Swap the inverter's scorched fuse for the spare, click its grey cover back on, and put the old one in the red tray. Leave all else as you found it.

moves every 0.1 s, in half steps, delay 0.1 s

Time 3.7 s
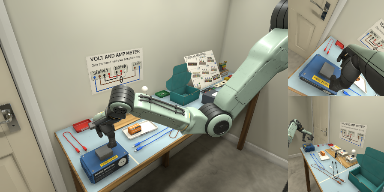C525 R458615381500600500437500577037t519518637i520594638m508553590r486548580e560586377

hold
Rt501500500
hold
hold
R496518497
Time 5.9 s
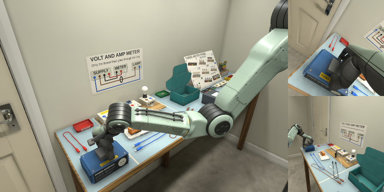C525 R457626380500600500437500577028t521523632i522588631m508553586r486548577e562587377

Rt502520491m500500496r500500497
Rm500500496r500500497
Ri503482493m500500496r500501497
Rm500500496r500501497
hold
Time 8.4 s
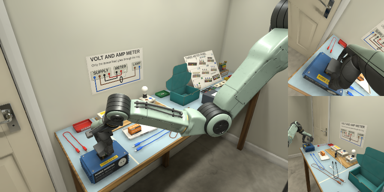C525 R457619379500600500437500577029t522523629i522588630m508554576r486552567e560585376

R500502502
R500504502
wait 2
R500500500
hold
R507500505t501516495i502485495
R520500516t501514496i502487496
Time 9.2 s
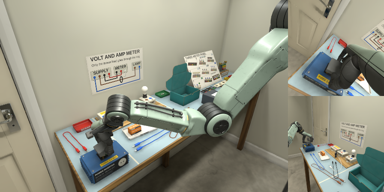C525 R457620380500600500437500577029t522523629i522588630m508554576r486552567e561586377

R533502526t501512496i502488497
R540500531t501511496i502490497
R536500530t501510497
R529502525i501491497
R520502518t501508497
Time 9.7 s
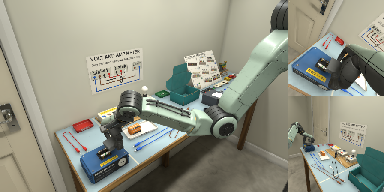C525 R467620388500600500436500577029t522524629i522589631m508554576r486552567e569591381

Rt500508498
hold
R500500500i501491498
hold
hold
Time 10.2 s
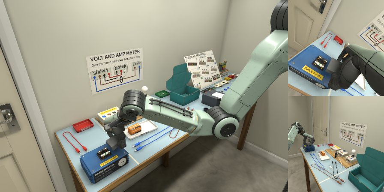C525 R468620389500600500437500577029t522524629i522589631m508554576r486552567e570592381

R507508491
R516518482
R517526478
R516526480
R511526489
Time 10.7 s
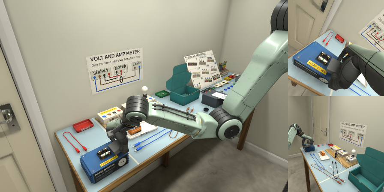C525 R471625384500600500437500577029t522524629i522589631m508554576r486552567e574594380

R505520495
R502512498
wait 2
R498500500500500500500
hold
R500502500
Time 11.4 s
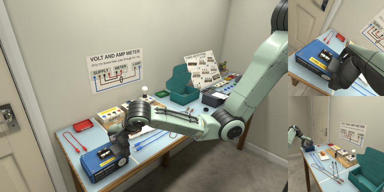C525 R471627384499600500437499577029t522524629i522589631m508554576r486552567e575594380

hold
R500500500
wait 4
Rt500503499i501495499
Rt500500499i500499500
Rt500499500i500501500
hold
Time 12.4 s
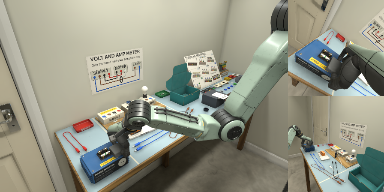C525 R471627384499600500437499577030t522523629i522590631m508554576r486552567e575594380

Rt500499500i500500501
Rt499498502i499501503
Rt500494508i498505509m500500501r500500501
Rt499495508i498505509m500499506r500498505
Rt498498504i500501504m500500507r500499506
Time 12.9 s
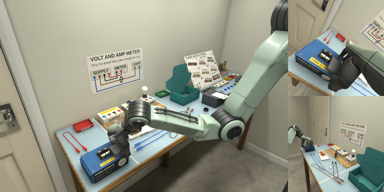C525 R471627384499600500437499577038t522517636i520595639m508553578r486551569e575594380

Rt498500501i500500499m500500507r500499506
R500498500m500500507r500499506
R500486500m500499506r500498505
R502474500r500498504
R502470500r500499503
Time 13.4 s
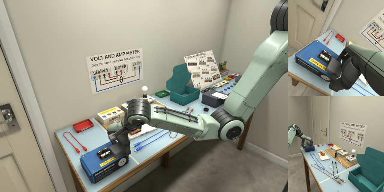C525 R472624384499600500437499577037t520517637i520595638m508552589r486549578e574594380

R500476500
hold
R500498500500500498500
hold
hold
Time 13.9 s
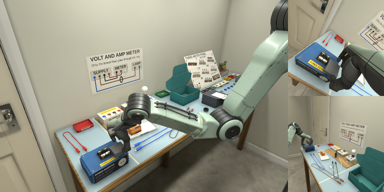C525 R472621384500600500437500577037t520517637i520595638m508552589r486548580e573593380

R482500498496500497500t501504494i501496494
R464502498491500493500t502507492i502493493
R454502500489500491500t502510493i502491494
R453502498489500491500t502510497i502491498
R455498497489500491500t501508499i501490499
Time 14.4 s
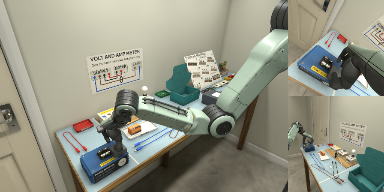C525 R463621383507599492437510577022t522528629i523584631m508552589r486548580e562587380

R459500497489500491500i501490500
R468506500491500495500t500503500i500495500
R478512501494500497500t500506500i501495500
R490510499t500499500i500499500
Rt500499499i501496499m500500499r500500499
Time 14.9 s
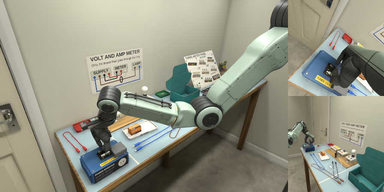C525 R455623382513598485438519576009t522535629i524574631m508552589r486548580e553581381

Rt500499500i500499500m500500501r501500500
Rt500504500m500500501r500500501
Rt500504500r500500501
hold
Rt500501499i500497499m500500499r500500499
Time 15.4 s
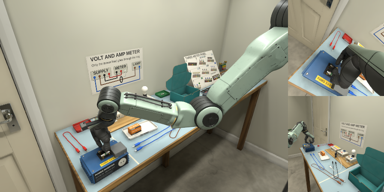C525 R455623382512598485438519576007t522537628i524573631m508552590r487548580e554581381

Rt500500501i499500500m500501500
Rt500499500i500499500
Rt500503499i500498499m500500499r500500499
R500502500t500502500i500501500m500499500r500500501
R500508500r500500501
R500516500m500500501
R500520500
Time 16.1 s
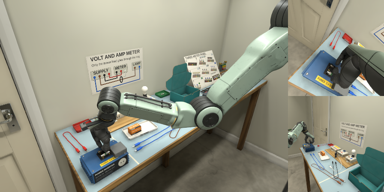C525 R455624382512598485438519576005t522539629i524573630m508552589r487548580e554581381

R502518500
R502510500
hold
hold
R500502500t500503500i500497500
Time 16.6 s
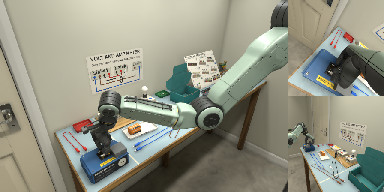C525 R455627382512598485438519576004t522540628i524574630m508552590r487548580e554581381

R500500500t500504500i501495500
hold
Rt500503501i501495500
Ri500495500
Rt500498500i499500500
Rt500501498i500497498m500500499r500500499
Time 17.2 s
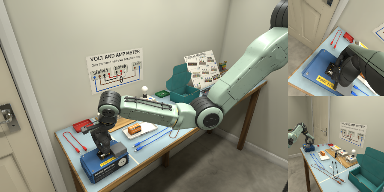C525 R455627382512598485438519576000t522544629i524568631m508552590r487548580e554581381

Rt500504498i501495498m500500498r500500498
Ri501495498m500500497r500500497
Ri501495498
Rt500505498i501494497m500500498r500500498
hold
Rt500506497i501493496m500500498r500501499
hold
Rt501507497i502492496r500500499
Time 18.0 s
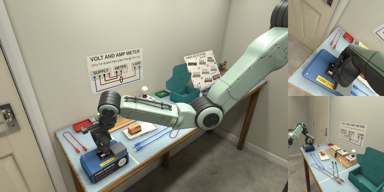C525 R455627382512598485438519576000t522544628i525568631m508552585r487549575e554581381

hold
Rt501508496i502491495m500500499r500500499
hold
Rt501509495i501490494
hold
Rt501510495i502489494m500500499r500500499
hold
Rt502511495i503487493
Rt501512494
hold
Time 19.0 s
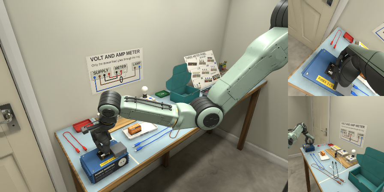C525 R455627382512598485438519576000t523545628i527567631m508552583r487549574e554581381

Rt501513493i500487492m500500499r500501499
R500500498500498500500
Rt501514492i498485490
hold
Rt501516491i497485489m500500499r500500499
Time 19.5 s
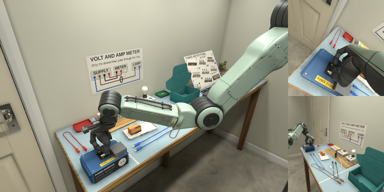C525 R455627382512598485438519576000t522545628i526567631m508552582r487550573e554581381

hold
hold
R502490500t504517490i503483489
R502482500
R502474500
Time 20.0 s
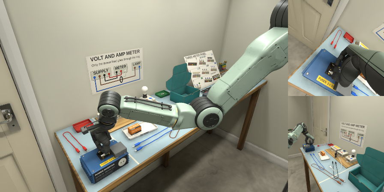C525 R455626382513598485438519576000t522545628i525567631m508552581r487550572e554581381

R502478500t504518489i503482488m500501499r500500499
R500482502
R498484502t504519489i503481487
hold
R502498500t504520488i503480486m500500499r500500499
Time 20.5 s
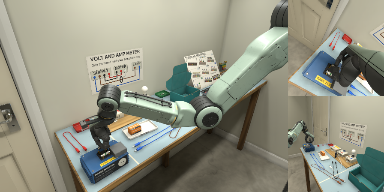C525 R455621382512598485437519576000t522545628i526567631m508553580r487550571e553581381

R502498500
Rt505521487m500500499
Ri504479485r500501499
Rt505522486m500500499
R495502489502500504500i504478484
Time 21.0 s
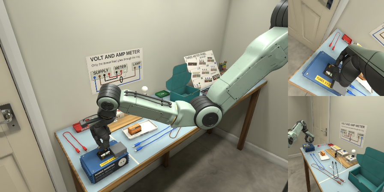C525 R455621382512598485437519576000t522545628i525567631m508553579r487551570e553580381

R486502469509500509500t505519488i504481487m500500498r500501498
R478504454516500512500t504515491i503485490m500501497
R473506447518500514500t503513493i502487492
R476514453514500512500t503511494i502489493
R484524468509500509500t503510495i502490494
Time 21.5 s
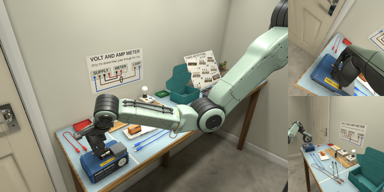C525 R450622372503600496436505577000t523545628i525567631m508554576r487552568e553579373

R492528485505500505500t503509495i502491495
R498526496
R500520500t502509496i502492496
Rt501508496i501493496
hold
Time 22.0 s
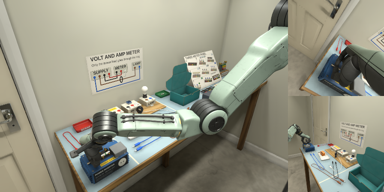C525 R448628369500600500436500577000t524545629i525567631m508554576r487552568e553579371

hold
hold
Rt501504498i501496498
Rt501500500i500499500
Rt500499500i500501500
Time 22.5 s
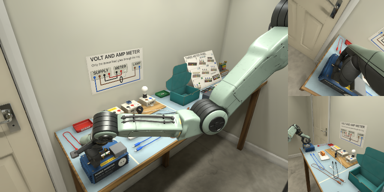C525 R448628369500600499436500577000t524544629i525567631m508554576r487552568e553579371

hold
Rt500499500i500502500
Rt500498500
Rt500494500i499505500m500500501r500500501
Rt499494500i499505500m500499506r500498505
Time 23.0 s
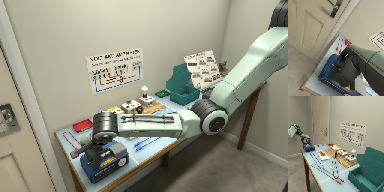C525 R448629369500600499436500577001t524542629i524569631m508554576r487552568e553579371

Rt499497500m500499507r500497508
Rt499500500m500500507r500497508
R500490500m500500507r500499506
R500472500i500500499m500499506
R500462500r500500502
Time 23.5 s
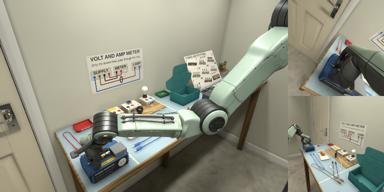C525 R448627369500600499436500577007t523538629i524574631m508553586r487548578e553579371

R500462500
R500474500m500500501
R500488500
hold
hold
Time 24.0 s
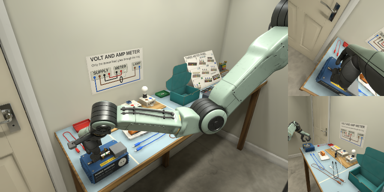C525 R448620369500600499436500577006t523538629i524574630m508552589r487548579e552578371

Ri500500501
Rt500497505i499505507
Rt499483516i496521517
Rt500467520i496539518
Rt499458512i498538509
Rt499468503i500527499
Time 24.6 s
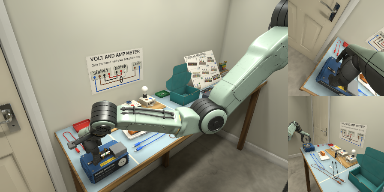C525 R448620369500600499436500577058t522505649i519613651m508552589r487548579e552578371

Rt497483499
Rt498493499
hold
hold
hold
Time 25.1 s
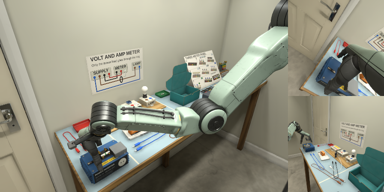C525 R448620369500600499436500577082t520487648i520625648m508552589r487548579e552578371

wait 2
R505476507502502502500t500505501i500493502
R511454523503504506500t500509501i500489502
R524456551502508514500t500511501i500487501
R540470578502512520500t500511500i500489500
R548476593505516524500t500511500i500490500
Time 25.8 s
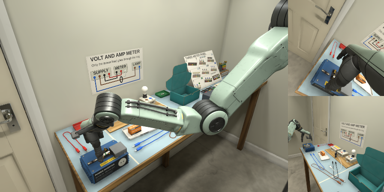C525 R451612377492600501440494580065t520498649i520611650m508552589r487548579e559584375

R548478595505516526500t500511500i500490500
R546482595505516526500t500511500i500490500
R546482595507518525500t500511500i500490500
R546482595507518523500t500510500i500489500
R544482595505518522500t500510500i500495500
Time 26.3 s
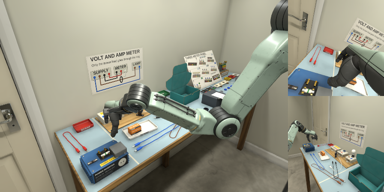C525 R463606404469595509457478587040t520515649i520595650m508552589r487548579e577596385

R542484596504520520500t500502500i500495500
R542484596504522518500t500503500
R540484596502522516500t500499500i500499500
R538486594501522512500t500505499i500495499m500500499r500500499
R538486594501524510500t500501500i500499500m499500500r500500501
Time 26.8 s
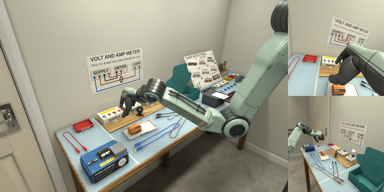C525 R475600433455587519481470594030t520522649i520588650m508552589r487548579e587600391

R536486596499526510500t500501500i500499500r500500501
R534486597499526508500t500506499i501495499m500500499r500500499
R532486597499526506500t500501500i500501500m500500501r499500500
R532488597499526504500r500500501
R532488597497526504500r500500501
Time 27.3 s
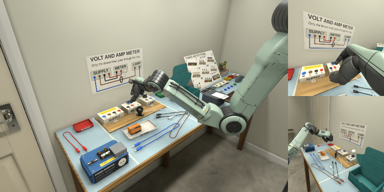C525 R484597458454584527504471596025t520526648i520586650m508552589r486548579e586599397

R532488597496528502500
R532490597496528502500
R534490595494528503500
R536494594492528501500
R536496594492528501500
